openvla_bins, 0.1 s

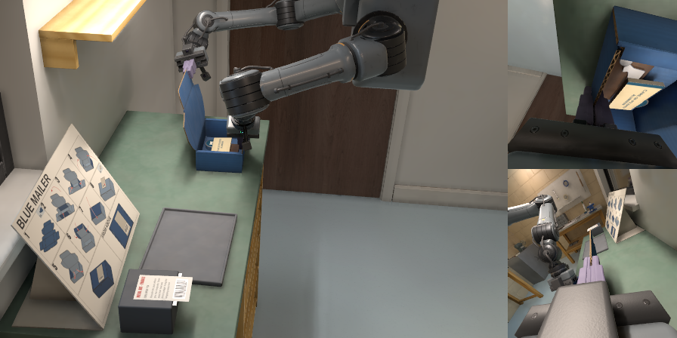R -199 -290 1955, -3 58 -81, -96 20 18, 2. L -30 -77 1973, 0 49 87, -100 -5 3, 7. Base. Camera 993, 3 -86 -51

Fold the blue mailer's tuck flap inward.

128 128 128 128 128 128 0 128 128 128 128 128 128 0 128 128 128
